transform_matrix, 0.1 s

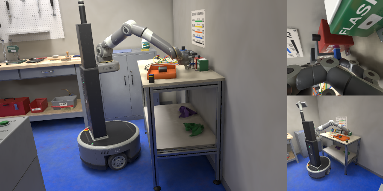R 657 -438 914, 78 46 -42, -32 -29 -90, 3, tips 0 -5 161, 30 -53 61, 0 21 171, -30 -54 60. Base. Camera -406 -2128 1274, 33 89 -30, 93 -37 -8
matrix: 0.537 -0.317 0.781 0.657 -0.840 -0.288 0.461 -0.438 0.079 -0.904 -0.421 0.914; gripper: 0.003; thumb: 0.000 -0.005 0.161; index: 0.030 -0.053 0.061; middle: 0.000 0.021 0.171; ring: -0.030 -0.054 0.060
base: 0.000 0.000 0.000

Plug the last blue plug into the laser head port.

matrix: 0.537 -0.307 0.786 0.665 -0.839 -0.290 0.460 -0.438 0.087 -0.906 -0.414 0.915; gripper: 0.024; thumb: 0.000 -0.019 0.163; index: 0.030 -0.052 0.061; middle: 0.000 0.032 0.172; ring: -0.030 -0.053 0.060
